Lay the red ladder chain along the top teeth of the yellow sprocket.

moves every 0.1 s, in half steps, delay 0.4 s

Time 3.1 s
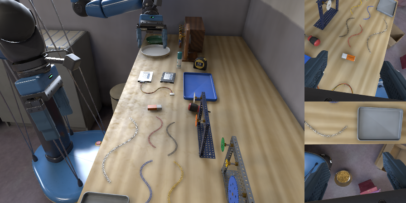C536 R445585340519597485507483402094e382555404 L499583454506564424401491485094e418556513

hold
R504496511502496496500 L496496498500502500500
R512490527506492492466 L493490497498506499466
R517484545511486485500 L487484494496510498500
R521480560513480480500 L484480493497512497500
R523478565514478478500 L480478491497514497500
R524478568514480478500 L480478491496514498500
R526476569514478478500 L482478492496514498500
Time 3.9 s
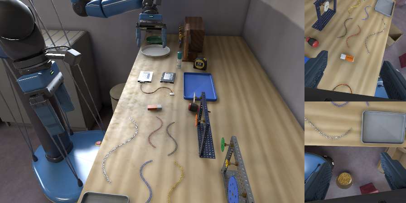C536 R447584346525596490512487402073e380556406 L498581453503563423401492490080e418556513

R526476569516478479500 L482478492496514498500
R525476566517478477500 L480478491496514498500
R524476568517478477500 L480478491495514498500
R524474568514478478500 L480478491495516498500
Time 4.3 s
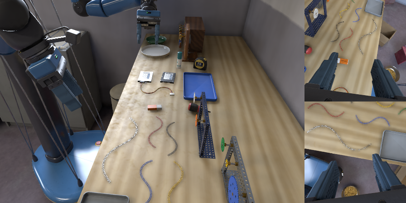C536 R452579361541591506527494404060e376556410 L493576451496562421400494500060e419556513

R524474568514478478500 L482478492497516497500
R522476567517478477500 L482478492497514497500
R522474567517478477500 L480478491496514498500
R522474569514480478500 L480478491496514498500
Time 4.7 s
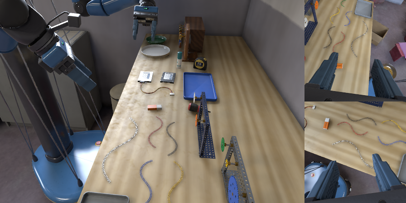C536 R458573376553581524542499409060e373556413 L489572449488559420401496511060e420556512

R520474568514478478500 L482478492496514498500
R519476561513480480500 L484480493496512498500
R515480549512484483500 L485484493496510498500
R508488530509490489500 L491490496498508499500
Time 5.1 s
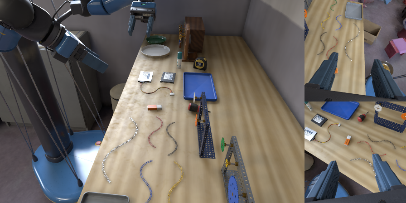C536 R463568391560568541556501417060e371556415 L485567447481558421402498522060e421555512

hold
R501498503
hold
L500498500
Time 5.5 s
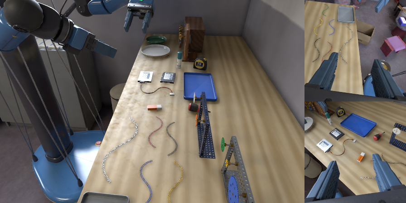C536 R466564402562557554566500425060e369556416 L482564446476556421404500530060e423555511

B502498500
B508494501
B516488503
B524482504
B529477505
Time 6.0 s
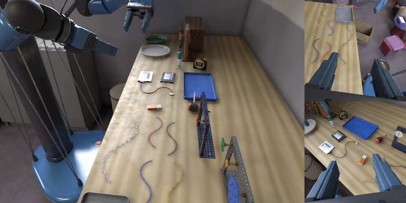C536 R466563402562556555566500425060e369556416 L482563446475556421405500530060e423555511

B532474505
L502502495500500500500 B533474506
B532475506
B529478505
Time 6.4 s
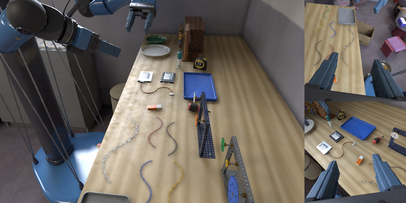C536 R471563395562556555566500425060e377556406 L487563439476556421404500529060e429555501

B524482504
B517487503
B509493501
hold
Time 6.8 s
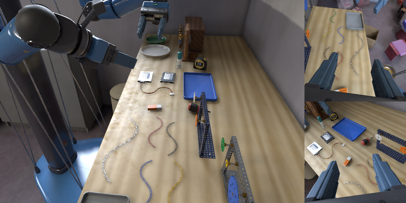C536 R483564380561556556568500426060e387556391 L498564424477556420404500527060e438555487

hold
hold
hold
hold
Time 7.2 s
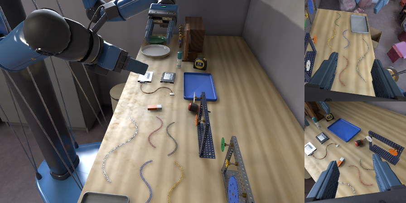C536 R489564374560556557568501427060e391556386 L503564418478556420404500527060e441555482

hold
hold
hold
hold
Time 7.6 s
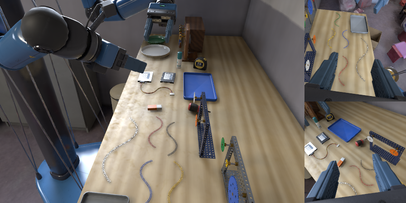C536 R487563375561556556568500427060e391556386 L502563420478556420404500527060e441555483

hold
R499502502 L499504502
R501516498e500514500 L501514498e500514500
R501532498e500532500 L501530498e500532500
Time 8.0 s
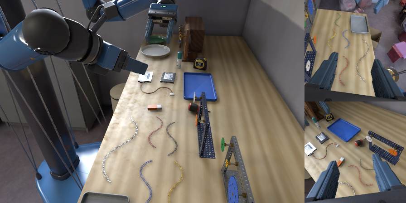C536 R488563375561556557568500427060e391556386 L503564419478556420404500527060e441555482

R501542498e500542500 L501544498e500542500
R500550500e497542501 L500552500e497542501
R499546502e497540501 L499546502e497542501
R499542502e500540500 L499540502e500540500
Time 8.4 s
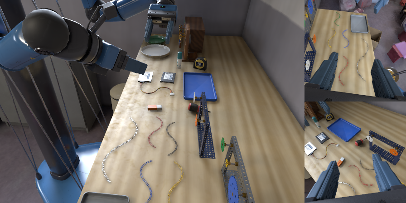C536 R488566375561556557568500427060e391559386 L502566419478556420404500527060e441558483

R500540500e500540500 L500540500e500540500
R500540500e500540500 L500540500e500540500
R500538500e500540500 L500538500e500540500
R500536500e500540500 L500536500e500540500
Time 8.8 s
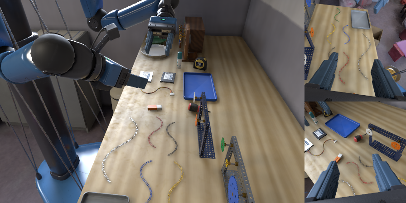C536 R488576375561556557568500427060e390568386 L502576419478556420404500527060e441568483

R500528500e503540497 L500530500e503540499
R500514500e503528497 L500516500e503528499
hold
L498498499
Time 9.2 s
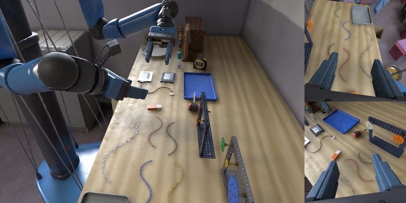C536 R488585375561556557568500427060e390577386 L503585419478556420404500527060e441577483

hold
hold
R502518505 L501518492
R506540511499500502470 L506538483502500501470
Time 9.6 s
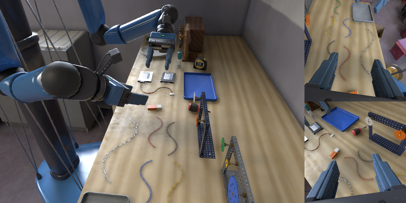C536 R488588375561556557568500427060e391581386 L503588419478556420404500527060e441580482

R512558517 L507558470
R515570520497502501500 L507570464503502499500
R514576522 L508576462
R514578524497502501500 L511576461503500499500
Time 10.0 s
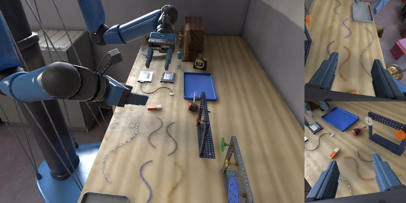C536 R488591376560556557568500427060e390581386 L503591418478556420404500527060e441580482

R514576522497502501500 L509576460503500497500
R514576522497502503500 L508578462
R514576522 L508576462503500499500
R514574522499502502500 L508574462503502499500
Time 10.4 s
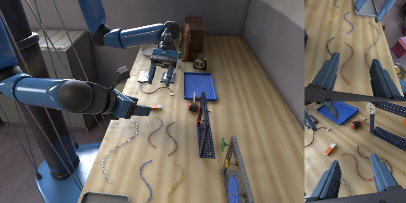C536 R492606380560557555568500426039e387580387 L504606410477557421404499528040e443580480

R512560517499502502500 L508560468
R508544512 L505544478503500499500
R504524506 L503524488
hold
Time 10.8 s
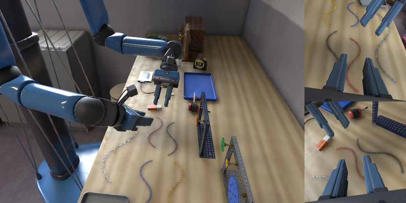C536 R495623385560559554567500426030e387581386 L506623401476559423404499529030e448578477

hold
hold
R506512507500500500485 L495514496500500500485
R512526512 L489526491
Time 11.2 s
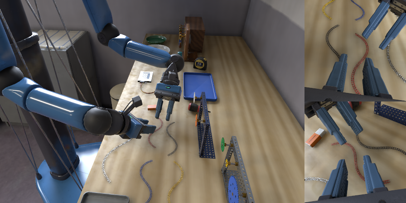C536 R497632387560560553566500425030e389581385 L507632397476560424405499530030e451577475

R510528511 L491528491
R506524507 L494524495500498500500
R503520503 L497520497
R499516502 L498516499
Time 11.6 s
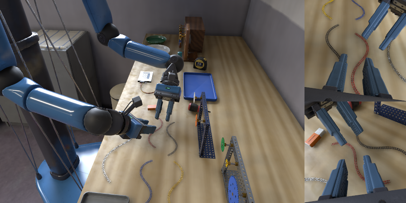C536 R497634389560560553566500425030e390581385 L506634396476560424405500530030e451577474

R500510500 L500510500
R500506500 L499506502
hold
L500504500
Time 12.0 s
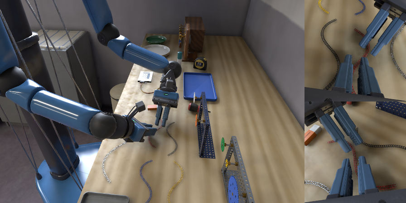C536 R499639390560560553566500425015e391581384 L505639395477560423404500529015e452577474

hold
R500502500499500502491 L500504500500500500491
hold
hold
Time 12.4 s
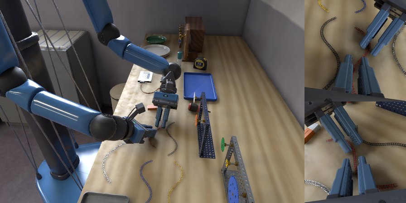C536 R499640390560560553566500425015e391581384 L505639395477560423404500529015e452577474

hold
hold
hold
hold
hold
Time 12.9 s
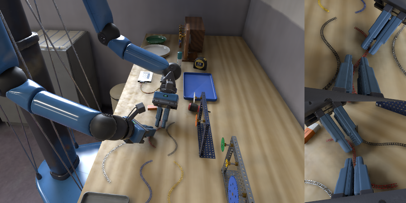C536 R499640390560560553566500425003e391581384 L505639395477560423404500529002e452577474

R502484501 L498486499503498499500
R503464499501502498500 L498466499503496499500
R503442499501504498500 L498442499500494500500
R500428500501506498500 L497426501500492500500
R500418500501506498500 L495418502500490500500
R503416497503506497500 L496416498500490500500
